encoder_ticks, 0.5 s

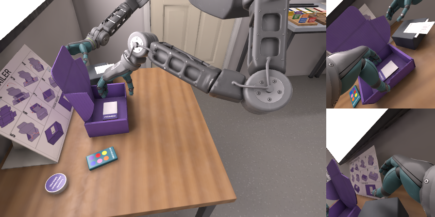R joints 36 43 -66 86 35 12 84, 602 -81 852, 18 93 -33, 96 -9 25, 59, tips 15 10 125, 21 84 126, 4 84 126, -12 85 122. L joints 20 48 -43 124 28 -68 35, 459 154 832, 1 0 -100, -93 37 -1, 79, tips 15 0 124, 21 -94 125, 4 -94 125, -13 -95 121. Torso joints 327. Base. Camera 501 725 1275, -26 -67 -69, -94 34 2
2461,2538,1302,3021,2441,2181,3006,59,15,10,125,21,84,126,4,84,126,-12,85,122,2275,2593,1557,3461,2366,1273,2441,79,15,0,124,21,-94,125,4,-94,125,-13,-95,121,327,0,0,2048

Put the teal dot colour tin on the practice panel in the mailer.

2460,2537,1302,3021,2441,2181,3005,59,15,9,125,21,84,126,4,84,126,-12,84,122,2240,2857,1608,3404,2776,1540,2038,80,15,1,124,21,-94,125,4,-94,125,-13,-95,121,327,0,0,2048
